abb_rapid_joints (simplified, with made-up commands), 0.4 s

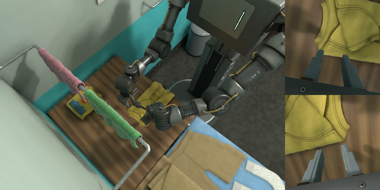R joints 30 -8 -1 69 -18 -101 -71, 577 -145 855, -4 5 -100, 100 7 -4, 34. L joints 55 -2 -52 42 -75 -36 27, 567 -4 859, -2 -27 -96, -100 -7 4, 34. Torso joints 870. Base. Camera 838 272 1882, -30 -35 -89, -73 68 -2
T_ROB_R: MoveAbsJ [29.5,-8.2,-1.5,68.8,-18.0,-101.5,-70.9], v10, fine, tool0;
T_ROB_R: g_MoveTo 33.7;
T_ROB_L: MoveAbsJ [54.5,-2.3,-51.9,41.7,-74.6,-36.0,26.6], v10, fine, tool0;
T_ROB_L: g_MoveTo 33.8;
Set_torso [870.3];
Set_base [0.0,0.0,0.0];

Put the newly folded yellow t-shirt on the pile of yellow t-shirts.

T_ROB_R: MoveAbsJ [33.7,-8.1,-1.2,61.8,-17.4,-100.4,-71.2], v80, fine, tool0;
T_ROB_L: MoveAbsJ [58.5,-5.6,-52.5,29.4,-72.3,-32.6,20.2], v150, fine, tool0;
